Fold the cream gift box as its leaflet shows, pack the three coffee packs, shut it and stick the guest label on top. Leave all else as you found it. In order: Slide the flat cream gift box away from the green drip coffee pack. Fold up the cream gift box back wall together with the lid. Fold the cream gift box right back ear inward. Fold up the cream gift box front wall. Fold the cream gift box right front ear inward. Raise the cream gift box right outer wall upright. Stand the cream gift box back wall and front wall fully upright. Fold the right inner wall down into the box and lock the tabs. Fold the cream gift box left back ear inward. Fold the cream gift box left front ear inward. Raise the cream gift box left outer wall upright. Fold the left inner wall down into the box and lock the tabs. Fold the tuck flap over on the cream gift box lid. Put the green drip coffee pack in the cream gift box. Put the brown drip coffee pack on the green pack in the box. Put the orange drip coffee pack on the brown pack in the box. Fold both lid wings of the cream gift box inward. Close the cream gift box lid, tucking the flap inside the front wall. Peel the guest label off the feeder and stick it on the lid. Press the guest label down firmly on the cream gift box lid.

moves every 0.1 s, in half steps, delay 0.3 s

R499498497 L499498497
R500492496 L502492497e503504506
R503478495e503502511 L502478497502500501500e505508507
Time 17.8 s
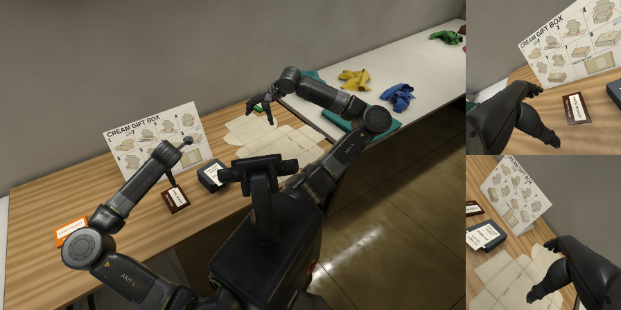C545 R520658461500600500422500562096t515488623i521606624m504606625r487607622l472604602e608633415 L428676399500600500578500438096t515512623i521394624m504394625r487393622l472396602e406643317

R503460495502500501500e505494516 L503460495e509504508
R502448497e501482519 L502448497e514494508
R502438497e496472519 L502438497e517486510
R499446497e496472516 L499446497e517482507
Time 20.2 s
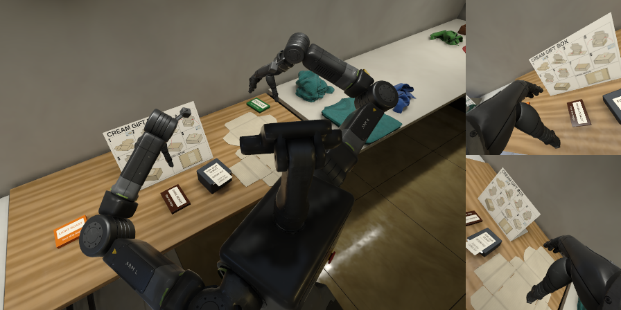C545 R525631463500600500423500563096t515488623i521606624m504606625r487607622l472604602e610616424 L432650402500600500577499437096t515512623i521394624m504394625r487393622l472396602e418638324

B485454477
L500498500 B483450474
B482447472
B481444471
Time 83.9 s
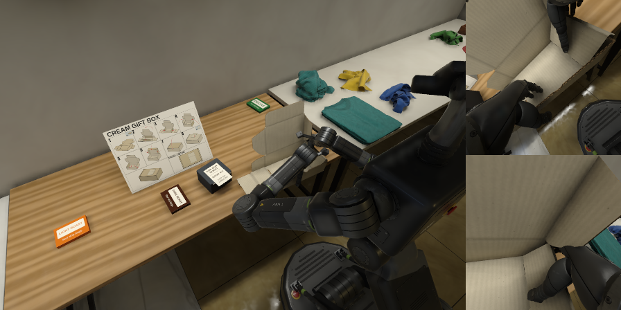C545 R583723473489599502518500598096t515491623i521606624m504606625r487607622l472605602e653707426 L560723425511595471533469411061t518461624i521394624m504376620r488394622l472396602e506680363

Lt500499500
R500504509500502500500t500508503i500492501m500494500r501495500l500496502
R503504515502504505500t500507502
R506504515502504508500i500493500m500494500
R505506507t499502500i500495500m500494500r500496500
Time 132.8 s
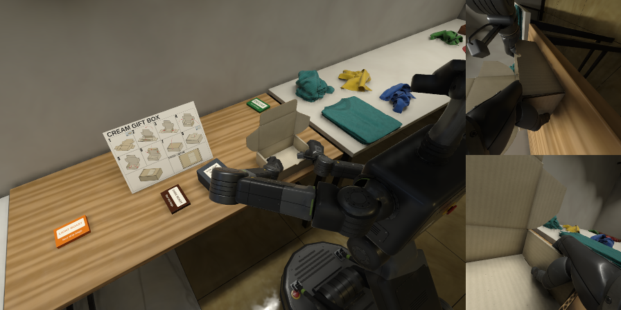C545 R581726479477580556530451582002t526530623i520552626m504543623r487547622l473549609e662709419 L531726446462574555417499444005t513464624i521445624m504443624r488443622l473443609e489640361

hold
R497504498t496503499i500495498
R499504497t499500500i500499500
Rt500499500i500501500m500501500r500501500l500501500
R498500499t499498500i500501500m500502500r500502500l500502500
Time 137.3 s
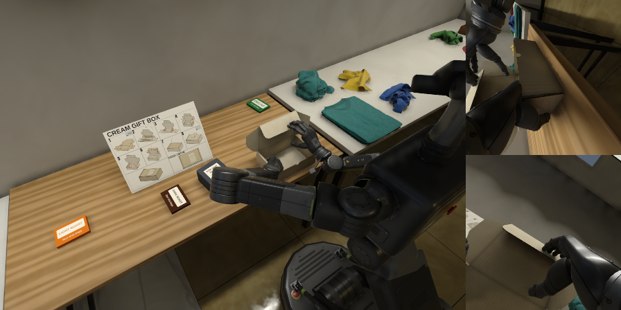C545 R560692471438532572479405524082t515497624i521592626m504597625r487597621l472596607e674700436 L531726446462574555417499444005t513465624i521445624m504443624r488443622l472443609e489640362

R533448445481500485500i500501500e516496500
R541488431473500475500i500504500e519504488
R530508451479500481500i500504500
hold
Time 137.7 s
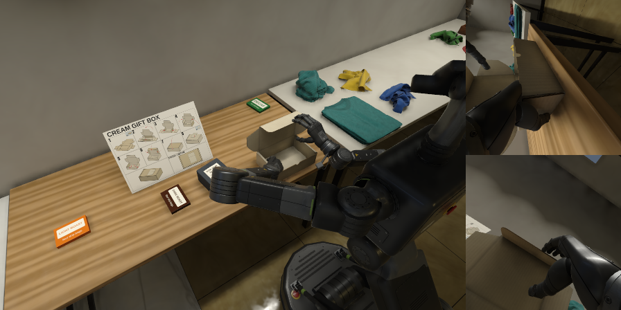C545 R565678463440539570475408529081t515497624i521591626m504596625r487597621l472596606e677699437 L531726446462574555417499444005t513465624i521445624m504443624r488443622l472443609e489640362

hold
hold
hold
hold
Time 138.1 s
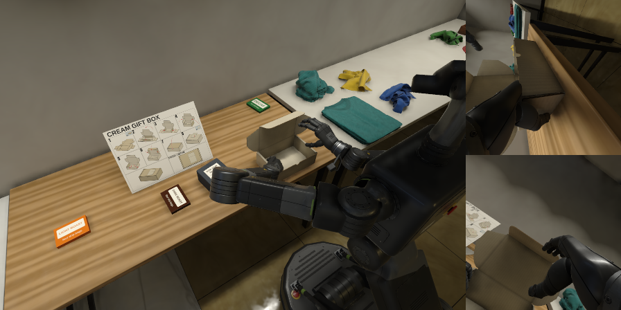C545 R569680456444550566468413538083t515497624i521595626m504596625r487597621l472596606e678699436 L531726446462574555417499444005t513465624i521445624m504443624r488443622l472443609e489640362

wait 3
R502524497499498497500t500495500i500507500m500506500r500506500l500505498 L498512499t501494499i500502500
R513546494496496495500t500490499m500510500r500510500l500508496 L501504498505502503500t501500500i500501500m500501500r500501500
R540548514490486485500i500508498 Lt500501500i500499500m500499500r500499500l500499500
R568532543483476474500e610412553 L501502498t500501500i500498500m500498500r500498500l500498500
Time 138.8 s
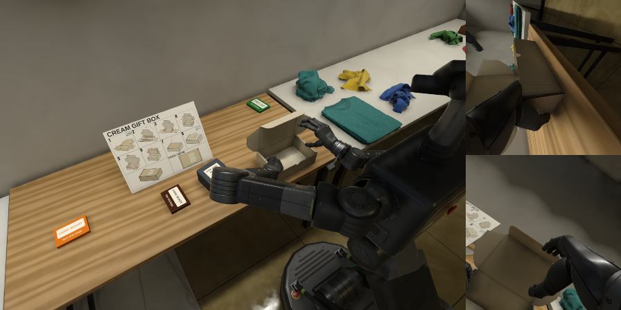C545 R569681456444550566467413538087t515496624i521598626m504597625r487598622l472597606e679700435 L531726446462574555417499444006t513465624i521444624m504443624r488443622l472443609e489640362

R587522570480470466500e633360573 L503484495t500502500i500497500m500497500r500497500l500497500
R596516582479468465500e633330562 L505460491t500503500i500497500m500497500r500497500l500496500
R608498573477468464500 L510434483t500509499i500491500m500491500r500491500l499489500
R615482553477470464500 L515422469500500500500t501513500i500485501m500486501r500487500l499486500e491450472
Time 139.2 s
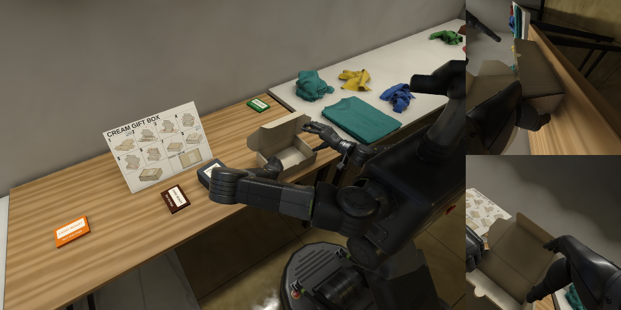C545 R581690463444565552448424540096t515488623i521603625m504606625r487606622l472604602e698685443 L531725446461573556417499444010t514467625i521442625m504441624r488441622l472441609e489639361

R595476526481476473500 L516432463498498496500t501516500i500482501m500484501r500484500l498482500e491456467
R569480507486482480500 L513454461492496493500t501517500i500481500m500483500r500482500l499481500e493468471
R551486499488486484500 L511468465491496492500t501518500i500482500m500482500r500485500l501485500e492476470
R548486500490486485500 L509470464490496490500t500518500i500482500m500481500r500482500l502487498e494480469
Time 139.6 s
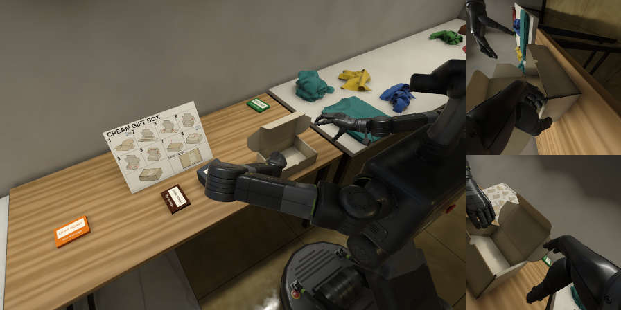C545 R603689474453583530425445536096t515488623i521603625m504606625r487606622l472604602e721649445 L534711441462573556417499444038t514480624i521427626m504427625r488427622l471425609e487629356

R547486490490486485500 L507472460486492485500t500518500i500483500m500482500r500481499l502488496e494472469
R548486481490486485500 L503476454477490480500t500515498i500488499m500484500r500483499l501490495
R545488473489486482500 L504480449473488475500i500492499r500489499l500492496
R542488475489486482500 L502480448471486474500i500496499l499494497e501462466
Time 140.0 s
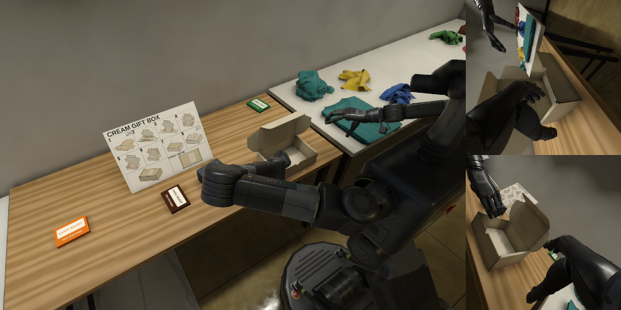C545 R613686473460589520416455531096t515488623i521603625m504606625r487606622l472604602e727636440 L536705433465580549419501441085t515503625i521403626m504403625r488404622l472405607e486624349

R535492479490486485500 L500482447471486474500i500497499e501472462
R521496487493490492500 L502482453474488476500e503466467
R508500493496494495500 L501486462479490481500e506464481
L500492479486494488500
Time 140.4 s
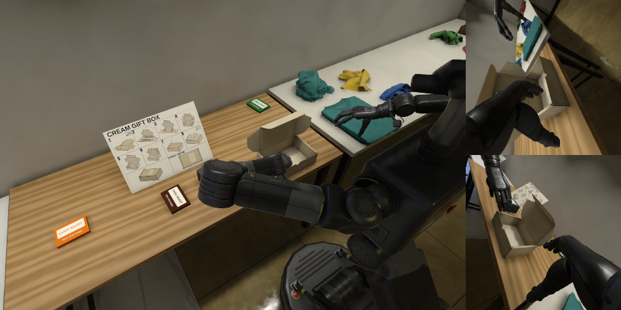C545 R623684468469594510409467526096t515488623i521603625m504606625r487606622l472604602e732630433 L537702422477593529425502434096t515512623i521394624m504394625r488393621l472396602e486616343

L499498493
hold
hold
hold
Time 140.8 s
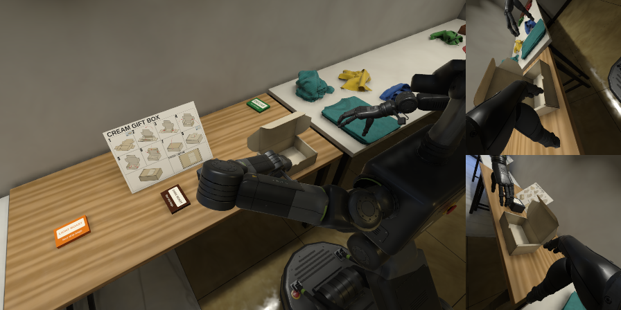C545 R624684467470595508408469524096t515488623i521603625m504606625r487606622l472604602e732629433 L538700416485597519428502430096t515512623i521397625m504394625r488393621l472396602e487611340

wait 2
R499498497 L498498496
hold
R499498497
L498500499
hold
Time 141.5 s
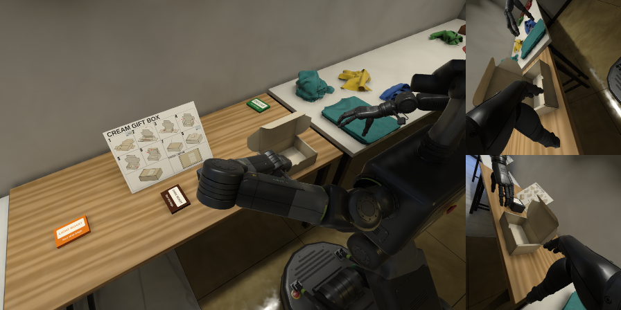C545 R624684467470595508408469524096t515488623i521603625m504606625r487606622l472604602e732629433 L538700416485597518429502430096t515512623i521397625m504394625r488393621l472396602e487610340

hold
hold
hold
hold
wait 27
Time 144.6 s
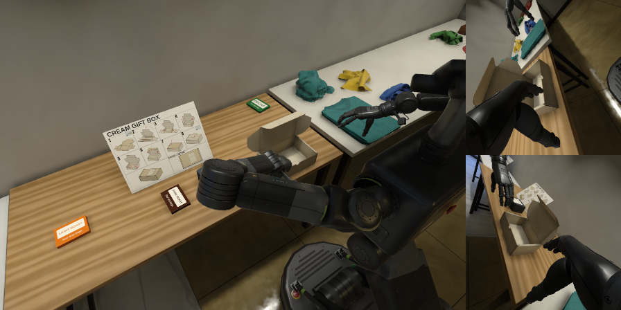C545 R624684467470595508408469524096t515488623i521603625m504606625r487606622l472604602e732629433 L538700416485597518429502430096t515512623i521396625m504394625r488393621l472396602e487610340

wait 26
R497498501
R495498504503498499500
R493496508506496497500
R493496512509494496500
R492494514509494496500
R489494515509492496500
R487492518511490497500
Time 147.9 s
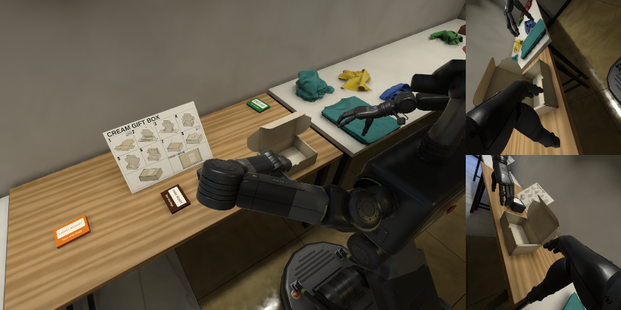C545 R623684468471595510407470521096t515488623i521603625m504606625r487606622l472604602e731630434 L538700416485597518429502430096t515512623i521396625m504394625r488393621l472396602e487610340

R485490522512490495500
R486488524514490496500
R486488524514490496500e487522518 Le499500502
R487488527514490496500e487528515 Le500498500
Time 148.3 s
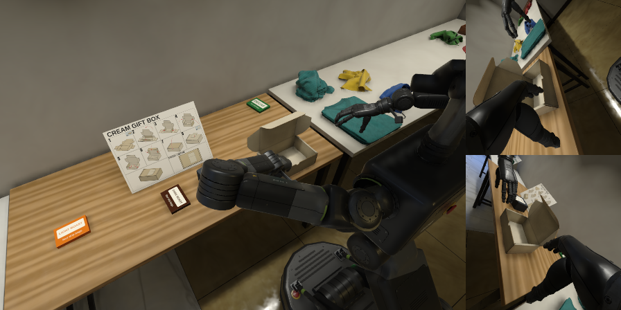C545 R622683471473595514405471515096t515488623i521603625m504606625r487606622l472604602e730632436 L538700416485597518429502430096t515512623i521396625m504394625r488393621l472396602e487610340

R488488530514492496500e487534515
R492484535515492497500e489532512
R494484535516492500500e488538509
R500484537514494499500e487542506
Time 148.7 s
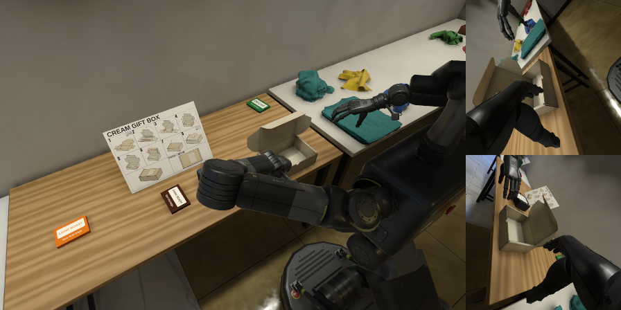C545 R619681476474594521404473505096t515488623i521603625m504606625r487606622l472604602e727636440 L537700416485597518429502430096t515512623i521396625m504394625r488393621l472396602e487610340

R508484539514498499500e491546500
R517486544513500501500e494546494
R525490544512500500500e497548489
R536492546510502499500e497550485
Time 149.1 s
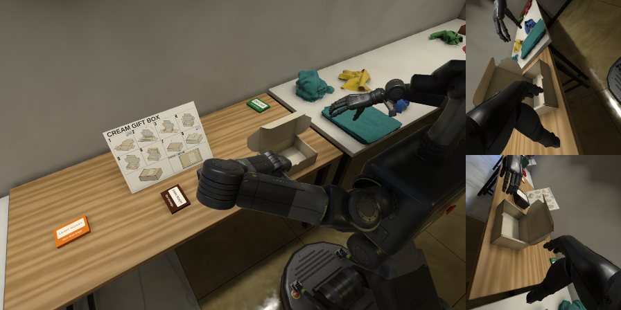C545 R618678485474592531403474497096t515488623i521603625m504606625r487606622l472604602e724647442 L538700416485597518428502430096t515512623i521396625m504394625r488393621l472396602e487610340

R548494545509506500500e498550478
R560500543507508499500e502548471
R575506542506510497500e505546466
R586508539506510497500e507542463
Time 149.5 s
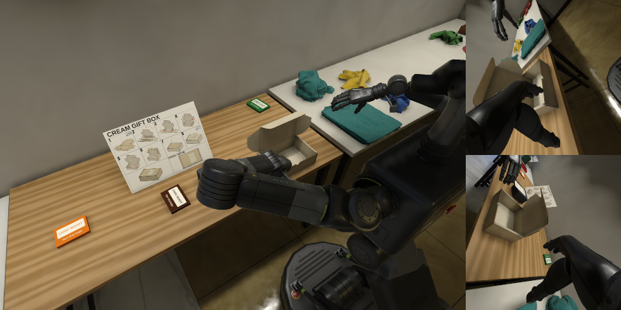C545 R625676495475589538403474495096t515488623i521603625m504606625r487606622l472604602e723657439 L538700416485597518428502430096t515512623i521396625m504394625r488393621l472396602e487610340

R596512534505512496500e510538458
R604516527503514495500
R611518519502516492500
R619520512500516491500e514524446
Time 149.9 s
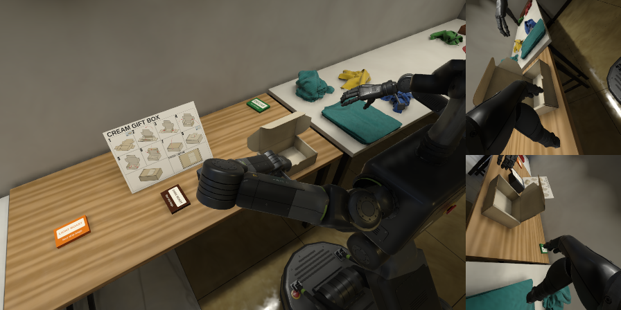C545 R641678504478587543403475501096t515488623i521603625m504606625r487606622l472604602e725666431 L537700416485597518429502430096t515512623i521396625m504394625r488393621l472396602e487610340

R623520503500516491500e515518444
R622520496500516491500e515514444
R620518487499516490500e514510446
R617514481499516490500e513506448
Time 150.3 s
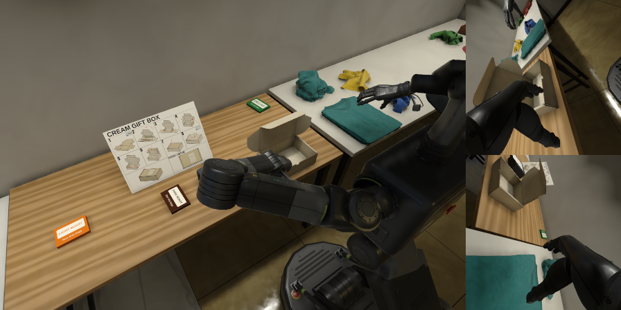C545 R665682507487588546403479511096t515488623i521603625m504606625r487606622l472604602e727672420 L538700416485597518428502430096t515512623i521396625m504394625r488393621l472396602e487610340

R610510477499514490500e513502452
R603508473497512489500e512498454
R593506470497512489500e512496459
R583502471499510490500e510494462
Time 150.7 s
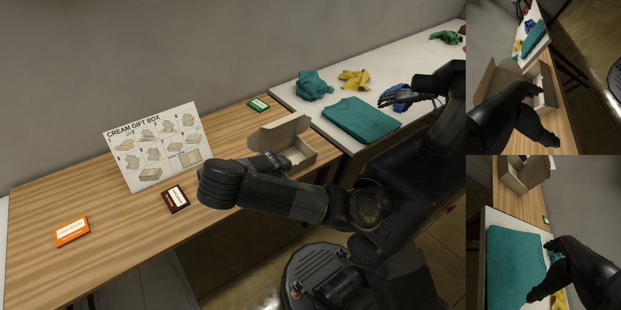C545 R691686504497588547404485522096t515488623i521603625m504606625r487606622l472604602e730674409 L538700416485597518428502430096t515512623i521396625m504394625r488393621l472396602e487610340

R571500471498510492500e508496465
R559496474499508493500e507494472
R547498478498506495500e507494476
R535498483498504495500
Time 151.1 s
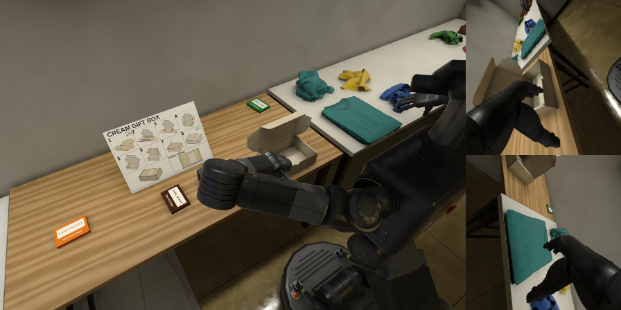C545 R710688498506589545405492529096t515488623i521603625m504606625r487606622l472604602e732673400 L538700416485597518428502430096t515512623i521396625m504394625r488393621l472396602e487610340

R522498490
R510498494499502497500
hold
hold
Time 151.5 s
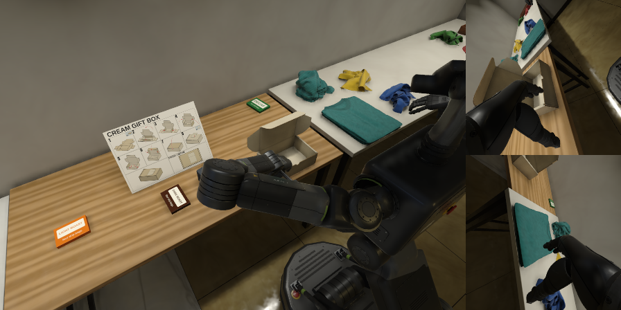C545 R720688493511589544406495533096t515488623i521603625m504606625r487606622l472604602e733672397 L538700416485597518428502430096t515512623i521396625m504394625r488393621l472396602e487610340

hold
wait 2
R495496502
hold
hold
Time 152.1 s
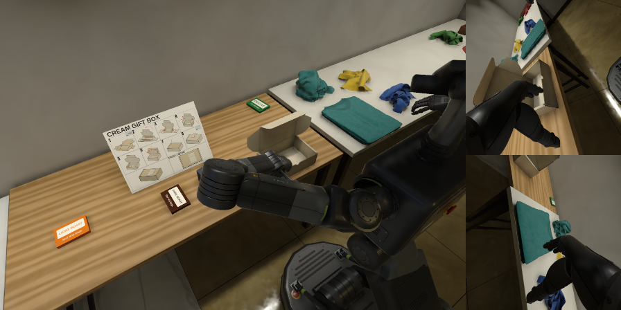C545 R721688493512589544406496534096t515488623i521603625m504606625r487606622l472604602e733672396 L538700416485597518428502430096t515512623i521396625m504394625r488393621l472396602e487610340

R496498502
hold
R497498501
hold
hold
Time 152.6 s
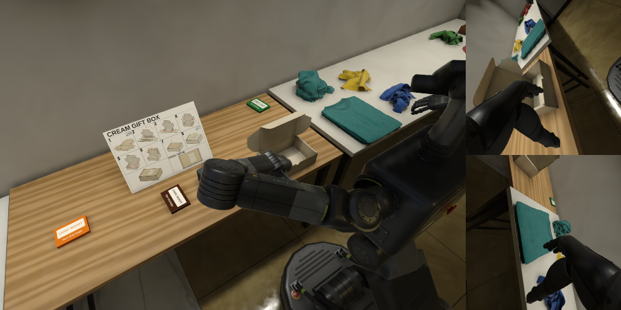C545 R721687493512589544406496534096t515488623i521603625m504606625r487606622l472604602e733672397 L538700416485597518428502430096t515512623i521396625m504394625r488393621l472396602e487610340

B501499504
B502497512
B503494522
B504491531
B506489539
B507487548
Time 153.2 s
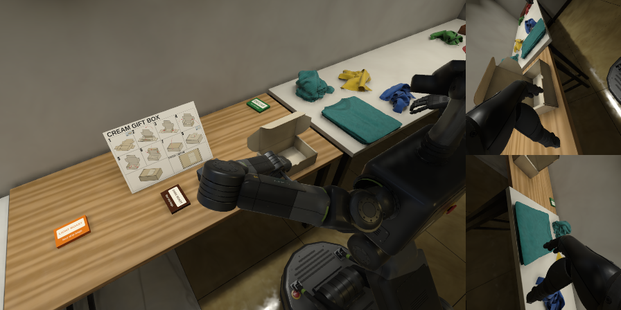C545 R718687496511589544405496531096t515488623i521603625m504606625r487606622l472604602e732672402 L537700415484597518430502428096t515512623i521396625m504394625r488393621l472396602e489610337

B509484556
B510482563
B511481569
B511481573
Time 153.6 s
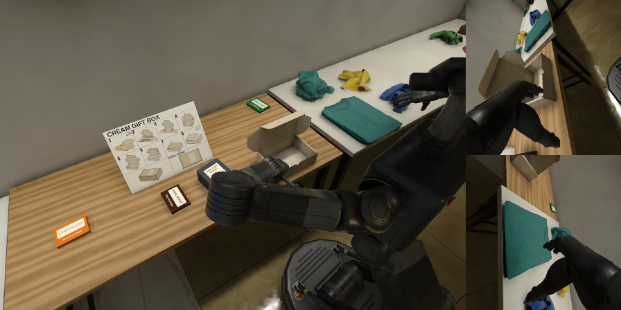C545 R705687510506589545402496521096t515488623i521603625m504606625r487606622l472604602e730672416 L534700410483597516438502422096t515512623i521396625m504394625r488393621l472396602e493610329

B512479577
B513478580
B513478582
B513478581
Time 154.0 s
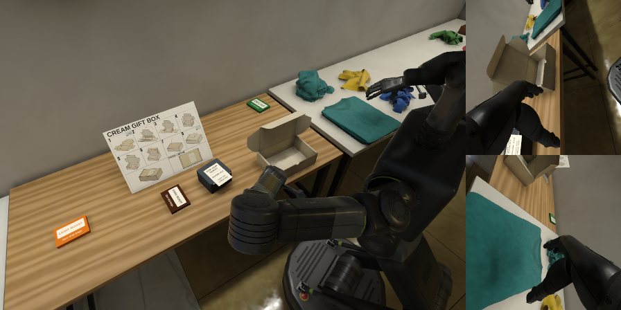C545 R672687537495589545400496498096t515488623i521603625m504606625r487606622l472604602e716672455 L528700399479597512458502409096t515512623i521396625m504394625r488393621l472396602e510610308

B513478581
B513479578
B512480575
B511481571
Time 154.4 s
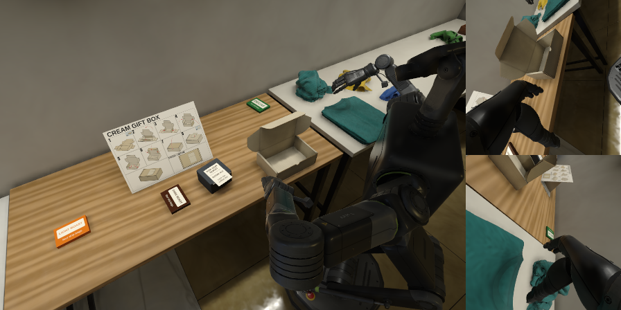C545 R632687555485589543404496474096t515488623i521603625m504606625r487606622l472604602e694672486 L526700387477597507481502402096t515512623i521396625m504394625r488393621l472396602e530610294

B510482565
B509483559
B508486552
B507489543
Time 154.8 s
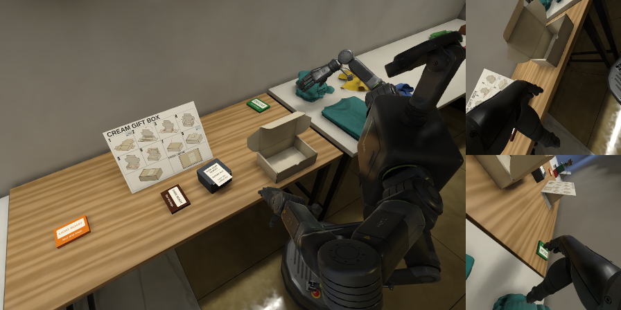C545 R597687562477589539411496456096t515488623i521603625m504606625r487606622l472604602e675672504 L526700376476597502501502400096t515512623i521396625m504394625r488393621l472396602e546610287

B505491534
B503493525
B502495516
hold
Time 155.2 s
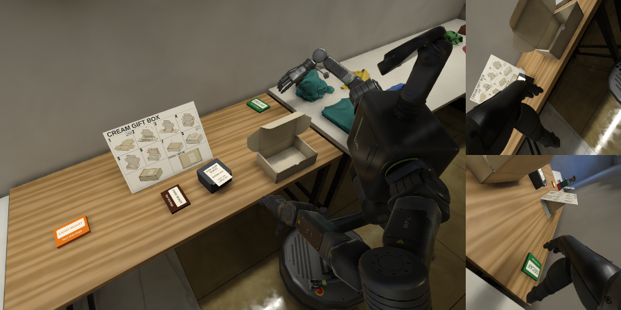C545 R568688563471589535419496442096t515488623i521603625m504606625r487606622l472604602e654672518 L527700368476597498517502401096t515512623i521396625m504394625r488393621l472396602e561610283

hold
hold
hold
hold
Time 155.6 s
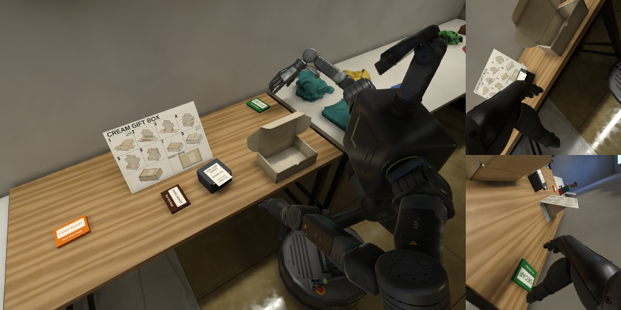C545 R558687562469589533422496438096t515488623i521603625m504606625r487606622l472604602e647672522 L528700365476597497522502402096t515512623i521396625m504394625r488393621l472396602e567610282

hold
hold
hold
hold
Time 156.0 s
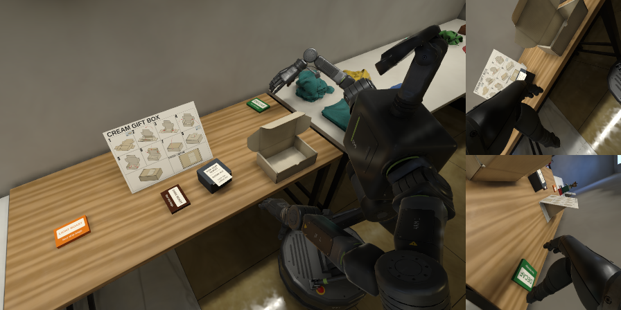C545 R559687562469589533422496438096t515488623i521603625m504606625r487606622l472604602e647672521 L528700365476597497522502402096t515512623i521396625m504394625r488393621l472396602e566610283

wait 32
R479514513
R456530528
R440542542
R435544546500498500500
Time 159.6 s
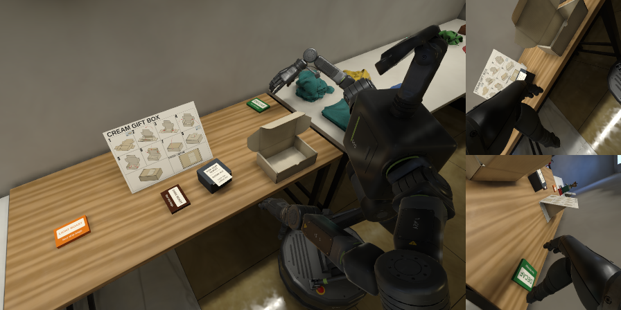C545 R558688562469589533422496438096t515488623i521603625m504606625r487606622l472604602e646672522 L528700365476597497522502402096t515512623i521396625m504394625r488393621l472396602e566610283

R435546546
R438542541
R447536537
R454530532
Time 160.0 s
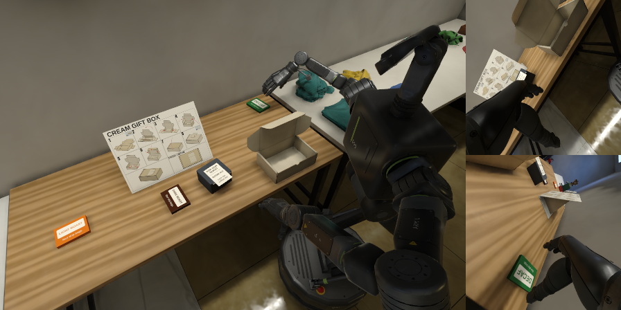C545 R547697571469589532422496437096t515488623i521603625m504606625r487606622l472604602e635669528 L528700365476597497522502402096t515512623i521396625m504394625r488393621l472396602e566610283

R462526527
R469520519
R482510511
R494502503
